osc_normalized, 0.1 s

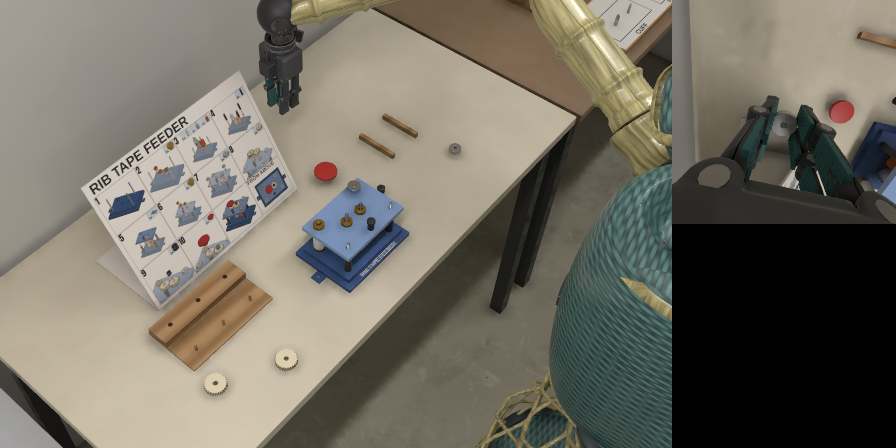R 903 -221 157, 1 0 -100, -96 29 -1, 24. Base. Camera 154 985 1486, 28 -56 -78, -89 -46 0

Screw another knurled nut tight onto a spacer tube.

[-0.043, 0.017, 0.089, 0.000, 0.001, 0.041, 0.74, 0.000, 0.000, 0.000]
